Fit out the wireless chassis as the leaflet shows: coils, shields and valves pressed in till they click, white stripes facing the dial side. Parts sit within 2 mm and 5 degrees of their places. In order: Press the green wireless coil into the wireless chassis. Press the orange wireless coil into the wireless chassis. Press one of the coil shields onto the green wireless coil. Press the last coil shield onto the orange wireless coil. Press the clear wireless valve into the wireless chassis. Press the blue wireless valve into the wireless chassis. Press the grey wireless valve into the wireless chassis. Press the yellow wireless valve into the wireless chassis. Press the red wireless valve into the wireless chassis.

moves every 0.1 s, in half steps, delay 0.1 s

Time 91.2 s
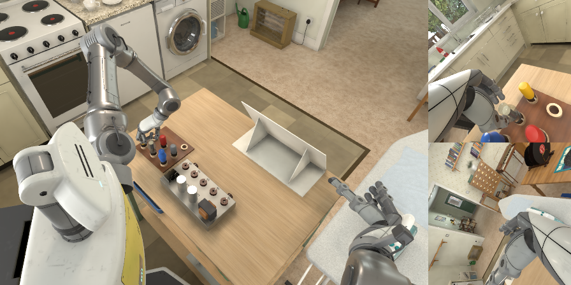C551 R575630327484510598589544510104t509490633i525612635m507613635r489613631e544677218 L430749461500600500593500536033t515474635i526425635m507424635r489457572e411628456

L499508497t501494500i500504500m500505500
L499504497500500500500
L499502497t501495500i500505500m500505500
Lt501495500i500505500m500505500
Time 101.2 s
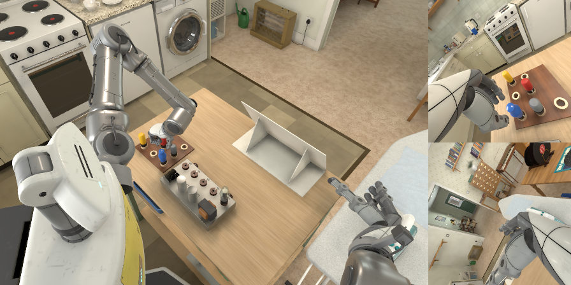C551 R575630327484510598589544510104t509490633i525612635m507613635r489613631e544677218 L447739446500600499586499449032t515473634i525425635m506425635r489457571e417629458

L488532509
L500520500
hold
hold
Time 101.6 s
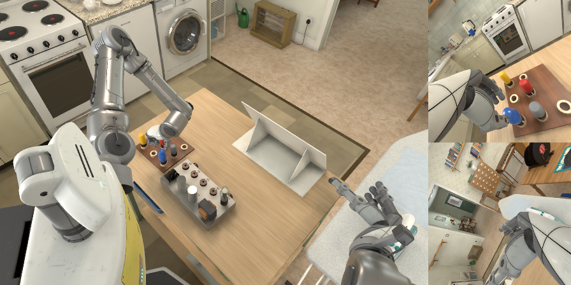C551 R576630327484510598589544510104t509490633i525612635m507613635r489613631e544677218 L444745449500600500585500448032t515473634i525425635m506425635r489457571e418631458

hold
L497498497
L499500497
L499510496500504500500
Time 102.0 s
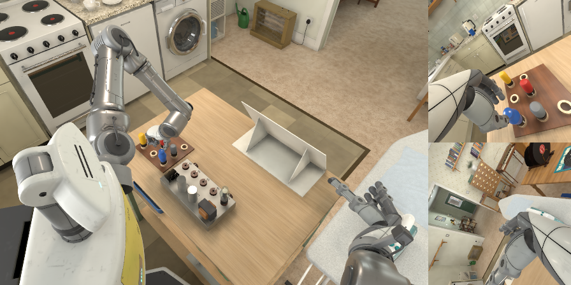C551 R575630327484510598589544510104t509490633i525612635m507613635r489613631e544677218 L444745448500600500585500448032t515473634i525425635m506425635r489457571e418631458

L498520493500506500500
L496528492503506499500
L498532495503504499500
L499528497
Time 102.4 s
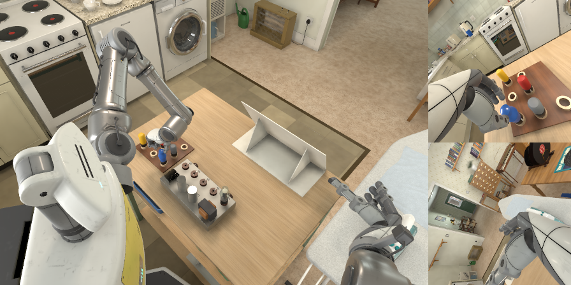C551 R575630327484510598589544510104t509490633i525612635m507613635r489613631e544677218 L444751448500600501583500444032t515473634i525425635m506425635r489457571e422635459

L499518497t500498500i500501500m500501500
L499510497t501495500i500504500m500504500
L499504497t501495500
L499502497t501495500i500504500m500504500
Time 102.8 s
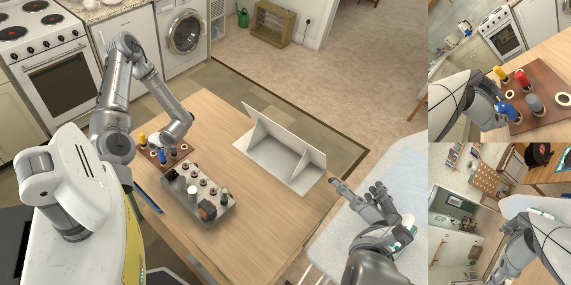C551 R575630327484510598589544510104t509490633i525612635m507613635r489613631e544677218 L444754448500600501583500444025t515469634i525428635m506428635r489457571e424637460

Lt500501500i500504500m500504500
Lt500499500i500499500m501500500
Lt501486496i499505498m500505498r500500498
Lt503471490i498511496m500510495r500500497
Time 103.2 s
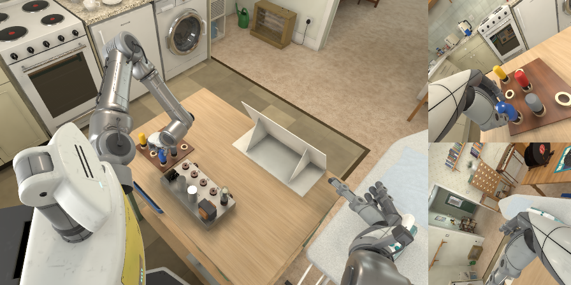C551 R575630327484510598589544510104t509490633i525612635m507613635r489613631e544677218 L444754448500600501583500444023t515468634i526429635m507429635r489457571e424637460

Lt504465485i498517494m499516493r500500497
Lt504467486r500500497
Lt503467486i497518495m499517493r500500497
Lt503468486i497517494r500500497
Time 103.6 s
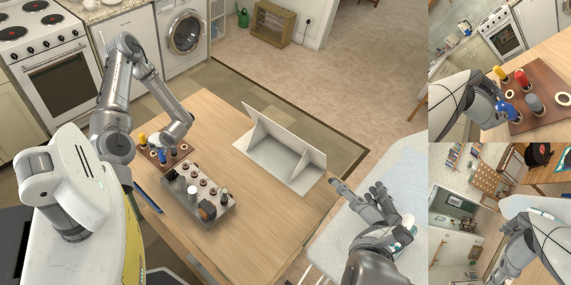C551 R575630327484510598589544510104t509490633i525612635m507613635r489613631e544677218 L444754448500600501583500444020t516465633i526430635m506429635r489457567e425637460

Lt503468486r500500497
Lt503468486r500499497
Lt503468486r500499497
Lt503468486
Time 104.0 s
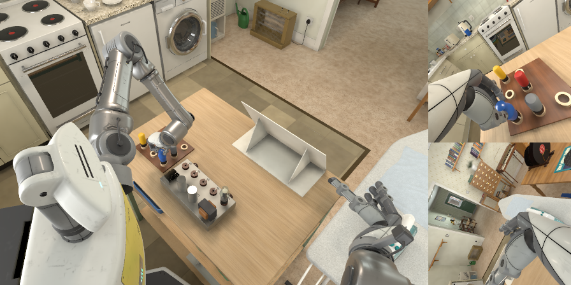C551 R575630327484510598589544510104t509490633i525612635m507613635r489613631e544677218 L444754448500600501583500444019t516466634i526430635m506430635r489456563e425637460

Lt503468486r500499498
Lt503468486
Lt503468486r500499499
Lt503468486r500498499
L499496497t503468486
L499480497t503468486
L498460499t503468486
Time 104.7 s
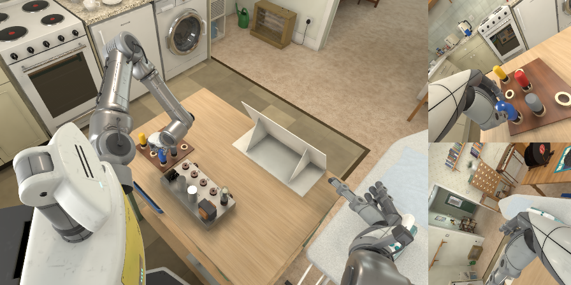C551 R575630327484510598589544510104t509490633i525612635m507613635r489613631e544677218 L444754448500600501583500444019t516465634i526430635m506430635r489453560e424637460

L499434497t503468486
L503416492500498500500t503468486m500517492
L523420476500492500500t502468486
L551438459500486500500t502468486
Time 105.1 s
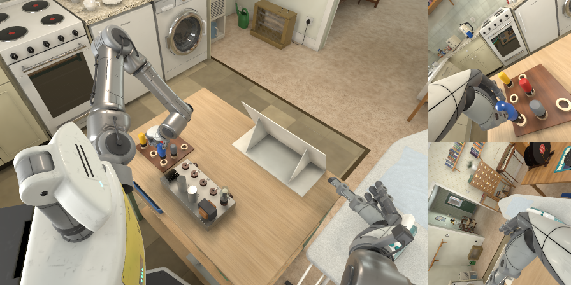C551 R575630327484510598589544510104t509490633i525612635m507613635r489613631e544677218 L444742447500600501583500445019t516465634i526430635m506430635r489453560e416630457

L572464445500480500500t502468486
L583484438500476500500t502468486e598530518
L587494433499476502500t502468486
L585494433500476500500t502468486
